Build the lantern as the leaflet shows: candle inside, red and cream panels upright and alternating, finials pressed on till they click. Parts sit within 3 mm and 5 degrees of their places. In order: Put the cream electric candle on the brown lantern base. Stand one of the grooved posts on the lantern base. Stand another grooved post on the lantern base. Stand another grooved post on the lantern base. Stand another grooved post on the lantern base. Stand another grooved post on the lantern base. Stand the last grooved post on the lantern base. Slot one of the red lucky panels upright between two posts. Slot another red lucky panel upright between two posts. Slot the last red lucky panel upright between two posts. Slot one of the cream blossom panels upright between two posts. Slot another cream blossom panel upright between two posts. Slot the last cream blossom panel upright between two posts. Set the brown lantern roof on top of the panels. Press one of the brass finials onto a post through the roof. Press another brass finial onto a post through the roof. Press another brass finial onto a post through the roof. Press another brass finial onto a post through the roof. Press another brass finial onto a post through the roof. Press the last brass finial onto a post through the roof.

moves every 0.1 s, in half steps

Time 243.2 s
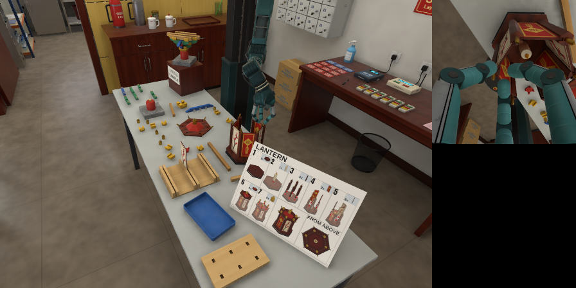C539 R559664503503600501414502552022t500478653i515509651m484509650e556616575

R553444543501494502500t500488499m485509502
R582468567502492501500i509505501m491505501
R601484582500492500500m497502501
R604496585500492500500
R592500575502492501500
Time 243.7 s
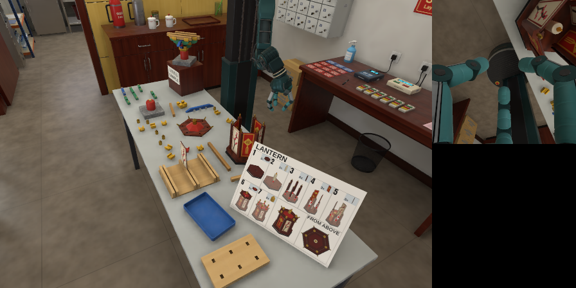C539 R581658521501600500411501546046t500468652i527515652m473516652e566626588

R564502556502494499500
R539502535501496498500
R517502515
hold
hold
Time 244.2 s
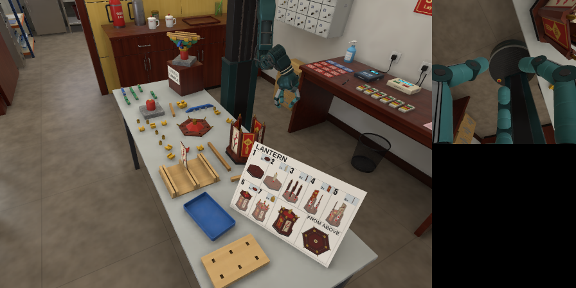C539 R588658527502600500410501544046t500468652i527515652m473516652e570629594

hold
B500500495
B499500487
R500500500 B498500476
R498500500 B498500467
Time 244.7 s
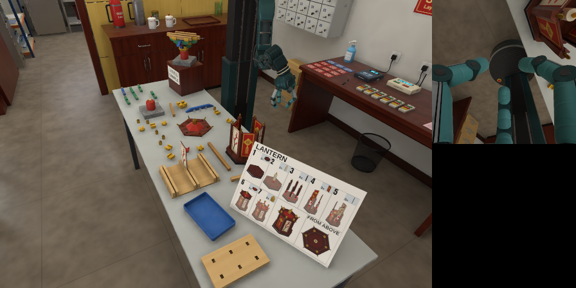C539 R583658526502600501412501548046t500468652i527515652m473516652e568629594

B498500457
B497500449
R498500500 B496500441
B496500434
B496500428
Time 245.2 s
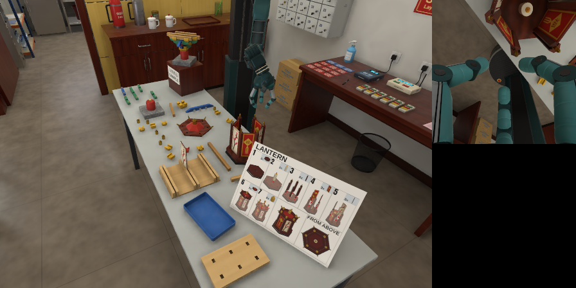C539 R557658526502600500423501564046t500468652i527515652m473516652e557629595

B495500422
B495500419
B495500417
B495500415
R500500500 B495501414
